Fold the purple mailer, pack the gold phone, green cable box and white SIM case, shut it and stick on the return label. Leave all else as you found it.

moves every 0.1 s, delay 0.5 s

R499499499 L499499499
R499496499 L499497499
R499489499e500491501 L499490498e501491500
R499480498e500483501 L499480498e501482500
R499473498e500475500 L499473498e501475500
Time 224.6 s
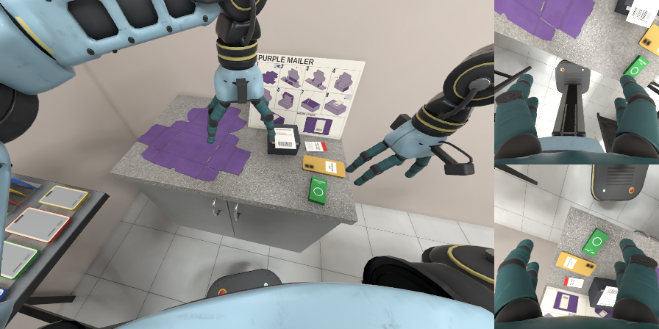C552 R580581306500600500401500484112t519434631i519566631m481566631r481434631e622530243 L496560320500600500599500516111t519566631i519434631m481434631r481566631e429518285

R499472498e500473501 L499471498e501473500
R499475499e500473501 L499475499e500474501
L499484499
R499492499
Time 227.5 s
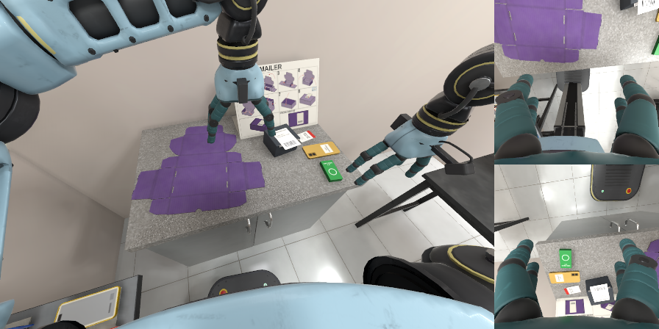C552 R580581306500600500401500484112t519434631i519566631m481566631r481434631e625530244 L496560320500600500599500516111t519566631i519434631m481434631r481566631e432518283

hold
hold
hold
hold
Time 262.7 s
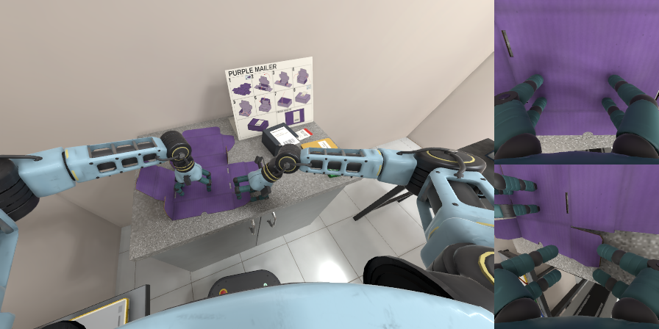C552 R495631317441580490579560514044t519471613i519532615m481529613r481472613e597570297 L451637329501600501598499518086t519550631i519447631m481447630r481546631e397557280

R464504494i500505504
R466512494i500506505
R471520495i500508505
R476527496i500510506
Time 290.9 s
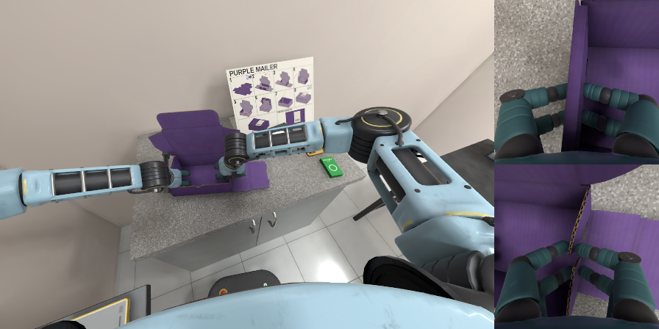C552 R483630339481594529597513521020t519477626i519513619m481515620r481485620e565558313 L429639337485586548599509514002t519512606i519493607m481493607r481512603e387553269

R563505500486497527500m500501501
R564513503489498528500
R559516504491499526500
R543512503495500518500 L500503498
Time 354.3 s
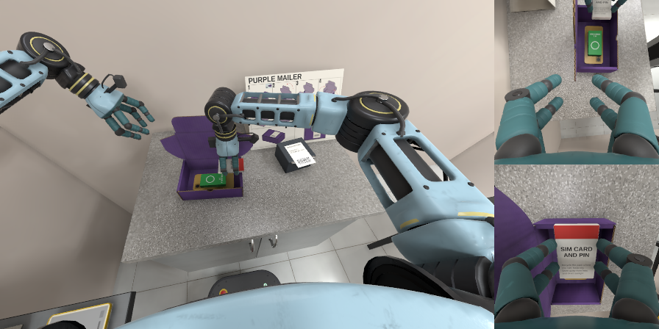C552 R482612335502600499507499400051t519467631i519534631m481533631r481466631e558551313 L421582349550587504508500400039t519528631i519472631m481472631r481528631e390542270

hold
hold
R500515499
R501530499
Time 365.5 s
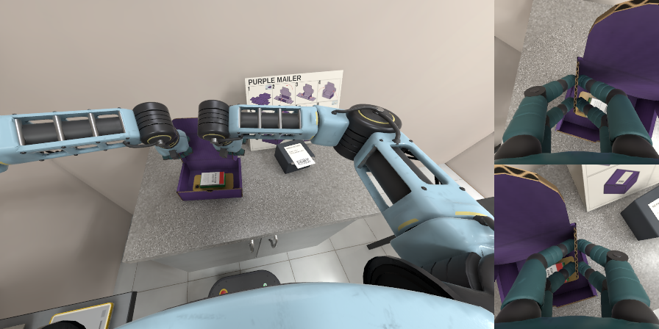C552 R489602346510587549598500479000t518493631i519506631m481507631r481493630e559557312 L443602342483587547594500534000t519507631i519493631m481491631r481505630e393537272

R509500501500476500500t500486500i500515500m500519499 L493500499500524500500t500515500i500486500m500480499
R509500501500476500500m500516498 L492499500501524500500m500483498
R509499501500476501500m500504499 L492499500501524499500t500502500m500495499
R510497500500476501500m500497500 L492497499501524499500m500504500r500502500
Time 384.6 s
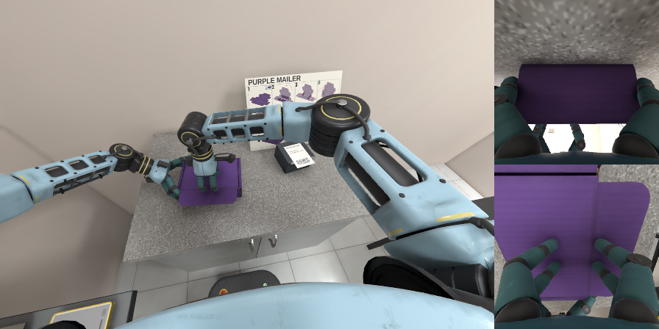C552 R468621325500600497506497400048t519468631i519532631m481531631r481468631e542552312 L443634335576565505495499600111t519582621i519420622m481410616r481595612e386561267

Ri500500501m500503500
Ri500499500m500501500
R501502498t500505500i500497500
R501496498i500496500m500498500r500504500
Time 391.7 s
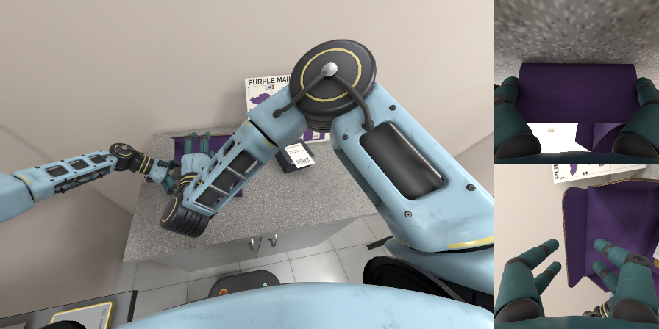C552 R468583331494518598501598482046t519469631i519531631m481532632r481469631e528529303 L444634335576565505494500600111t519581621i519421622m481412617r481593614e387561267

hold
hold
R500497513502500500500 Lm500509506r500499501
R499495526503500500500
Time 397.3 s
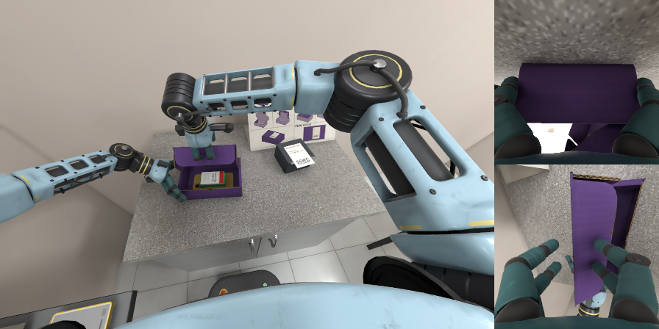C552 R468597339498594533506533406045t519469631i519530631m481531631r481469631e544535310 L443634335576565505494500600111t519582621i519421623m481411617r481594613e386561267

R501530491500500500500
R501523490493500499500m500499500
R501516491486500499500
R501512493479500499500i500498499m500498499
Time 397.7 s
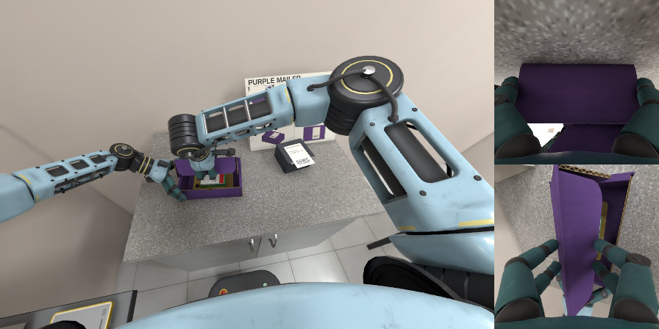C552 R468609332498591540506540409045t519469631i519530631m481531631r481469631e543537311 L443634335576565505494500600111t519582621i519421623m481411617r481595613e387561267

R501510496475500499500m500497499
R501510497474500499500i500497499
R501511498473500499500t500503500i500496499r500503500
R501511499476500499500i500494499m500494499r500504500
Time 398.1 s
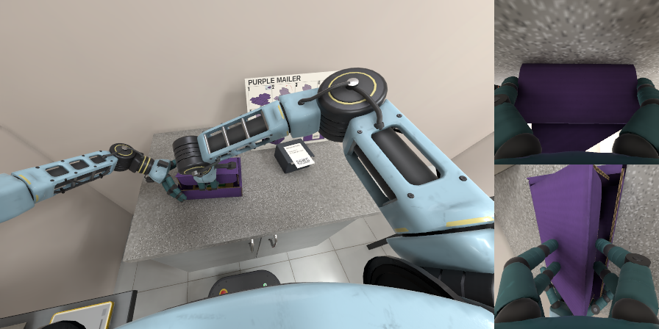C552 R469618329498592539506539408048t519468631i519532632m481532632r481468631e542541311 L443634335576565505494500600111t519582621i519421623m481411617r481595613e387561267

R501508499483500499500r500505500
Rt500505499i500494499m500494499r500506499
Ri500499500m500499500 Lt500493504r500495504
R501507497t500506500i500502501m500501501r500507500
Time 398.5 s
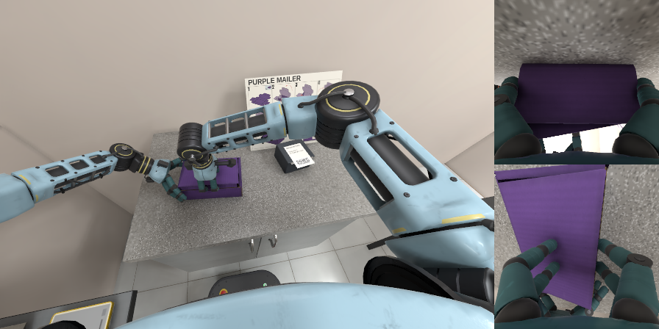C552 R469621327499599515506515401052t519466631i519534631m481534631r481466631e543546312 L443634335576565505494500600111t519582621i519421623m481411617r481595613e387561267

Rt500506500m500502501r500508500 Lt500495503i500506503m500508506r500494506
Rt500506500
Rt500507500m500501500r500509500
Rr500509500
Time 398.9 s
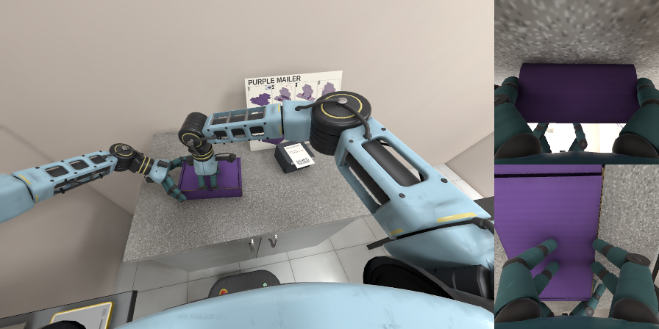C552 R469622327500600500506500400047t519466631i519529630m481529630r481466631e542550312 L443634335576565505494500600111t519582621i519421623m481410617r481595612e387561267

Rr500509500
Rt500501500 L500500500500500500500
Rt500500501
Rt500498501r500510500
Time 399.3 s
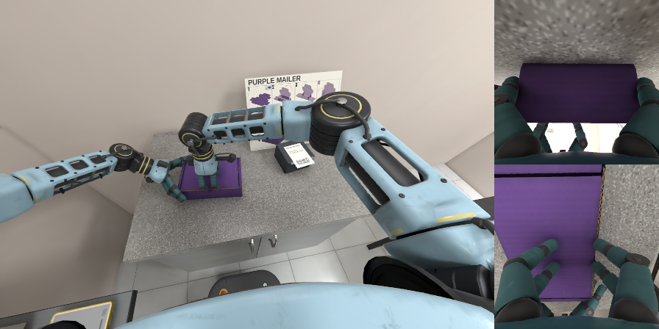C552 R469623327500600499506499400045t519470631i519531631m481530631r481467631e542551312 L443634335576565505494500600111t519582621i519422623m481410616r481597611e386561267

L501501500r500494505
Rt499496500 L501500500500500500500
hold
Rt499496500r500504500 Lr500496503
Rt500496500
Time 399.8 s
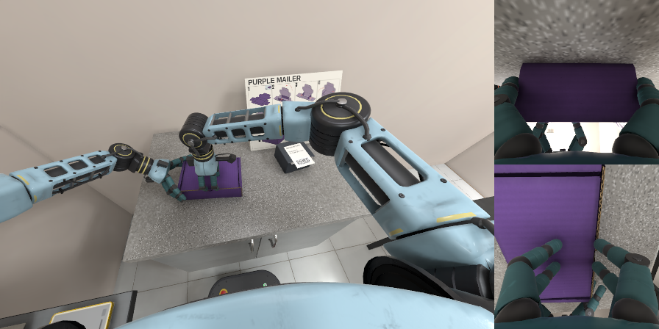C552 R469623327500600499506499400041t519473631i519531631m481531631r481467631e542551312 L443634335576565505494500600111t519582621i519421623m481410616r481596612e386561267

Rr500503500 Li500507504r500499501
Rt500496501r500502500
Lr500501500
Rr500501500 L501500500
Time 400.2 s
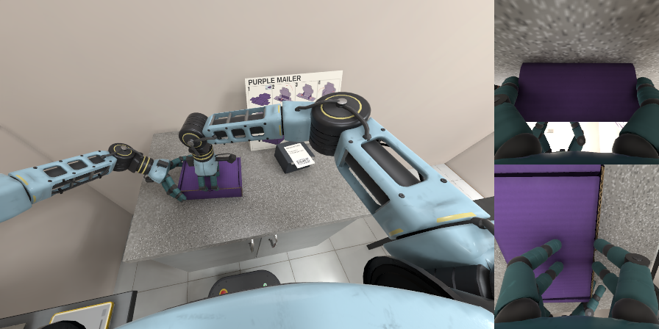C552 R469623326500600499506499400043t518471631i519531631m481531631r481472631e542551312 L443634335576565505493500600111t519581622i519421623m481410616r481593614e386561266

R501504499498499500500t501497501
Rr500501500 Lt499497502i500504502m500504504r500498502
L501500500t500499500i500501500m500501500r500499501
R502504499t500498500r500499500 Lt500502499i500498499m500498498
Lt500504497i500496497m500496496
Lt500511492i500487492m500495496
Rr500498501 Lt499512492i500484489m500494496r500498502
Rt500498501 Lt499510493i500488492m500495496
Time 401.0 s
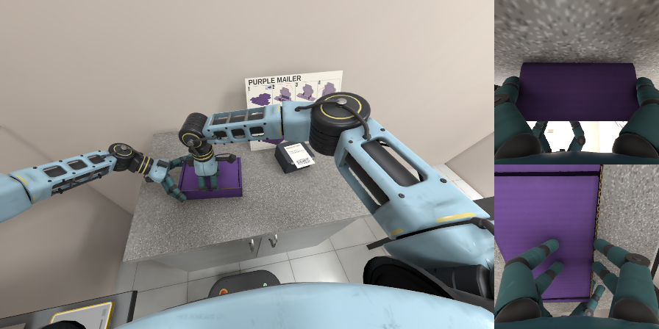C552 R469623326500600498506498400046t518469631i519531631m481531631r481471631e542551312 L443634335576565505493499600111t519581622i519422623m481411617r481596611e386561267

Rr500497501 Lm500497497r500497502
Li500499499
Rr500496501
R505498500t500499501 Lm500501500
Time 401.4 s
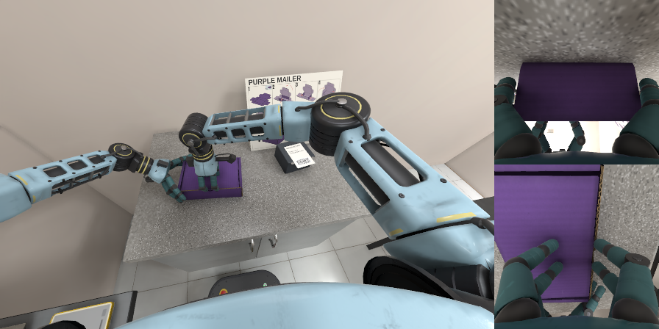C552 R469623326500600498506498400046t519468631i519531631m481531631r481471631e542551312 L444633335576565506493499600111t519587618i519414619m481408614r481596611e386561266

R512484500499500500500r500495501 Lm500502501
R526474502503499501500 L497498499m500502502r500502498
R546474504510497502500t500501500r500499500 L489492498499500499500r500503497
R565483506516495503500r500501499 L480482497
R577491507520494503500t500501499 L474468497r500504496
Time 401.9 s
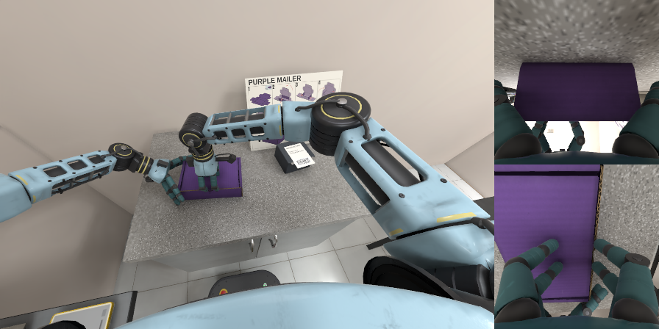C552 R469623326500600498507498400046t519468631i519531631m481531631r481471631e542551312 L443633335576565505493499600111t519595612i519405613m481403610r481592615e386561266

R581496507521494504500t500501499 L473456498r500504497
R583498507522493504500 L476448498r500503497
R583499506522493504500 L482451498
R584500506522493504500e588503456 L490466498
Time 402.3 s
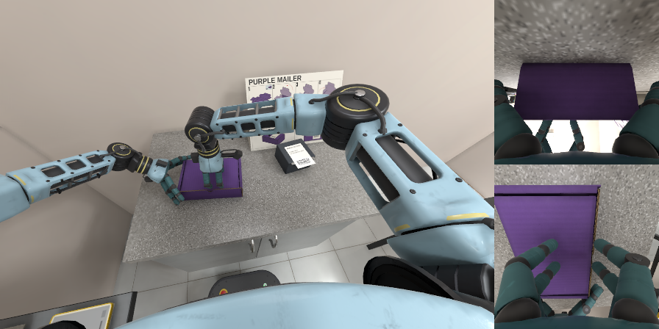C552 R475617326499600502508502400047t519467632i519531631m481531631r481467632e550547312 L443633334576565505494500600111t518595612i519406613m481406613r481591615e386560265

R583500506523494504500e586511444
R583501507523494504500e585517429
R581501506523493504500e579530413
R581501506523493504500
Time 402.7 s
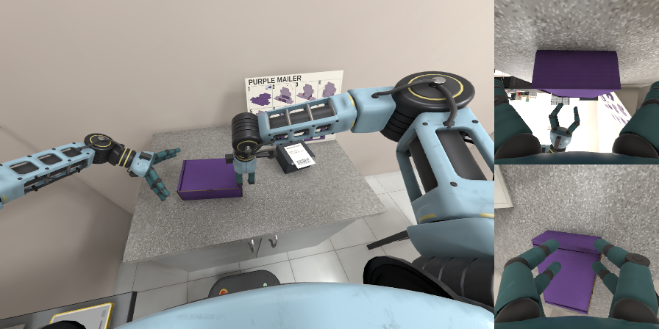C552 R496615329495598521513522403046t519469631i519531631m481531631r481469631e577541309 L435623334576564505493500600111t518595612i519406613m481405613r481594613e382556261

R576504506522494504500
R564511508519496503500
R548516507514497501500
R528514505
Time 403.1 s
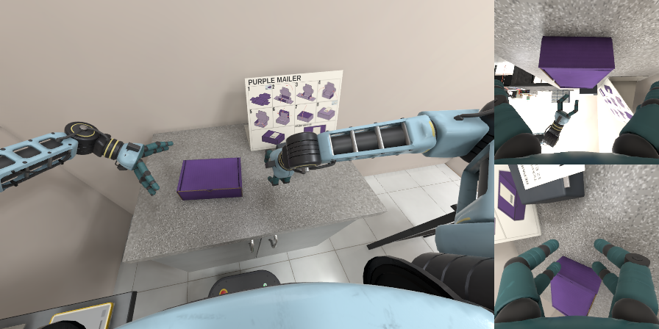C552 R526615333486587547518549415046t519469631i519531631m481531631r481469631e605544293 L431613334576564505493500600111t518595612i519406613m481405613r481591615e381553258

R513508502504499500500
hold
hold
hold
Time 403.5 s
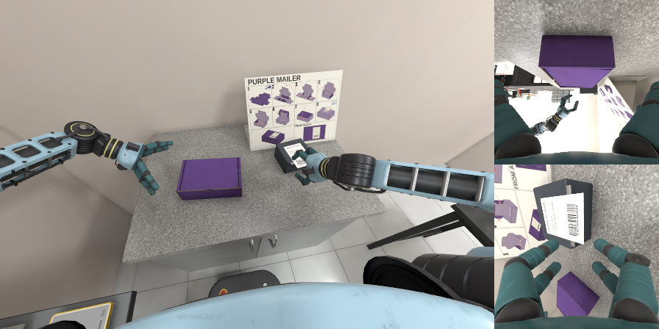C552 R549616337478573565521568430046t519469631i519531631m481531631r481469631e623554262 L431612334576564505494500600111t518595612i519406613m481405613r481591616e380553259

hold
R500500499
R500500500 Lt500496503i500504503m500504503r500496502
R500504506 L507499505502499509500t500486509i500513509m500514509r500487508
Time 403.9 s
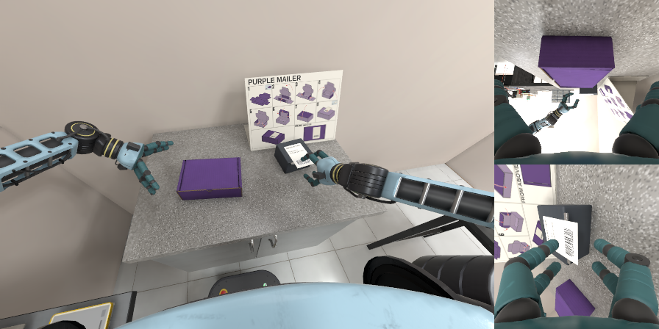C552 R556619338477568569522573435046t519469631i519531631m481531631r481469631e625556254 L431613334576564505494501600111t518595612i519406613m481405613r481591616e381553259

R500508513 L517499512504498521500i500513508r500487508
R498510518 L527499518505497532500t500487508i500513508m500512508r500487508e515467521
R497509519 L532499522506497538500t500488508i500511507m500512507r500489507e525457530
R497506514 L534498524507496540500t500488508i500511507m500511507r500488507e536453537
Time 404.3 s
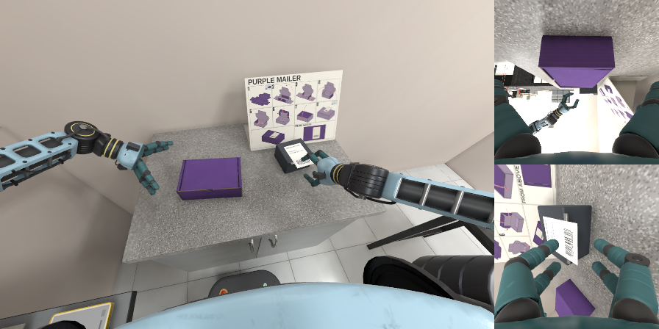C552 R556619338477568569521573435046t519469631i519531631m481531631r481469631e625556254 L431613334576564505493500600111t518595612i519406613m481405613r481591616e380553259

L533498524507496541500t500488507i500512508m500513508r500489506e545458541
R499500502 L532498523508496541500t500488505i500512506m500512506r500489504e555463543
L531498522508496539500t500488503i500512504m500512504r500490502e562472543
L524499517507497530500t500488501i500513502m500512502r500487501e551482532
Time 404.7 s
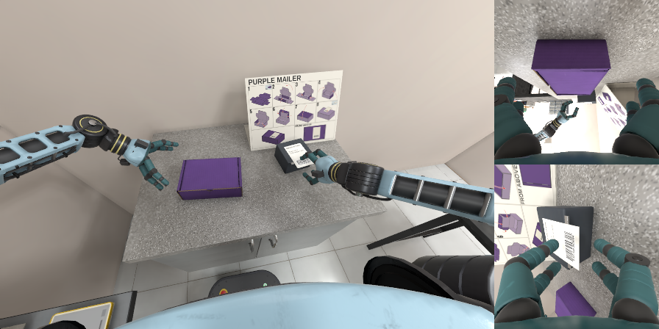C552 R556621342477568569521573435046t519469631i519531631m481531631r481469631e624555258 L435613337564576507492497600111t519581621i519418621m481418621r481579623e383548262

L515499510t500489500i500513501m500513501r500488500e532492519
Lt500490500i500511500m500512500r500489500
L501499500501499503500t500490499i500510499m500511499r500490499
L499499499t500490499i500509499m500510499r500489499
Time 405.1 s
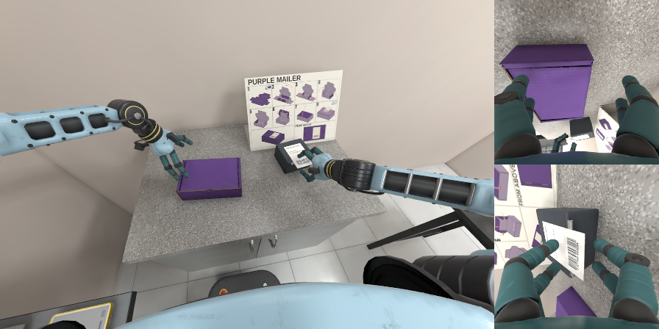C552 R555623345477568569521573435046t519469631i519531631m481531631r481469631e623555263 L444614345525596515492487599111t519567630i519431630m481431629r481566631e395535274

Lt500489500i500510500m500511500r500489500
Lt500488500i500511500m500512500r500488500
Lt500488500i500512500m500512500r500488500
Lt500488500i500511500m500512500r500488500
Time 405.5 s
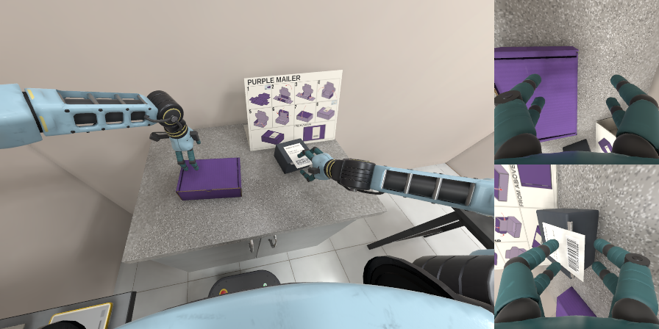C552 R555623345476568569521573435046t519469631i519531631m481531631r481469631e622555263 L449614349500598520494480598090t519552632i519446632m481446632r481552632e406530281

R499498497 Lt500488500i500512500m500512500r500488500
Lt500488500i500512500m500512500r500488500
Lt500488500i500512500m500512500r500488500
Lt500495500i500513500m500512500r500489500
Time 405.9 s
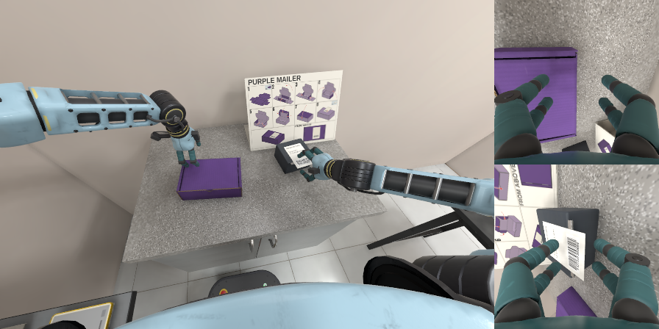C552 R555623345477568569521573435046t519469631i519531631m481531631r481469631e623555263 L450614350498598521494479598065t519539631i519457631m481458631r481540631e408530282

Lt500495500i500511500m500505500r500495500
Lt500497500i500506500m500506500r500495500
Lt500497499i500503499m500503499r500497499
Rt500505500i500495500m500495500r500505500 Lt500499500i500502500m500503500r500498500
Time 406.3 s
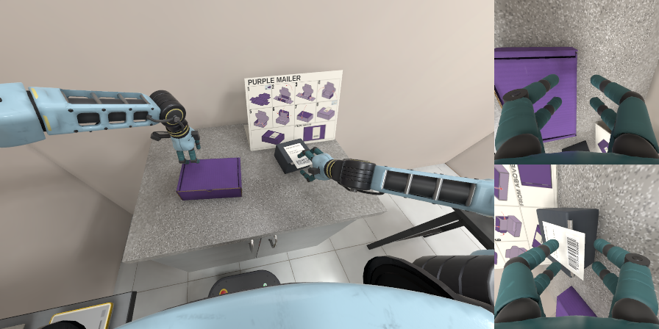C552 R555623345476568569521573435046t519469631i519531631m481531631r481469631e623555263 L450614350498598521494479598037t519524631i519470632m481472631r481526631e408530282

Lm500502500
Ri500494500m500495500 Li500501500
Rt500505500i500494499m500495500r500505500
Rt500505500i500494499m500495500r500505500
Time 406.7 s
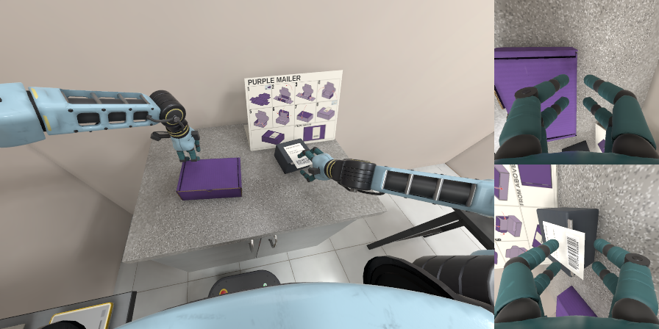C552 R555623345476568569521573435046t519469631i519531631m481531631r481469631e623555262 L450614350498598521494479598017t519516631i519483632m481481631r481517631e407530282

Ri500494500m500495500r500505500
Rt500505500m500495500r500505500
Rt500504500i500496500m500495500r500505500
Rt500504500i500495500m500495500r500505500
